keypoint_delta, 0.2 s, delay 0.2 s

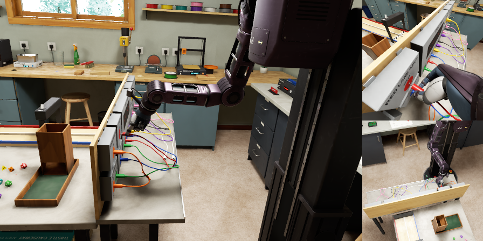R -171 423 891, -44 82 -37, -13 35 93, 3, tips 16 28 104, 13 49 105, 6 38 54, -9 36 48, -18 35 44. Base. Camera 611, 2 38 93, 100 -6 0

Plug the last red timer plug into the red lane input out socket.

R496500502500499502500496494t500506498i501494498m500500500r500500500l500499500 B500500500
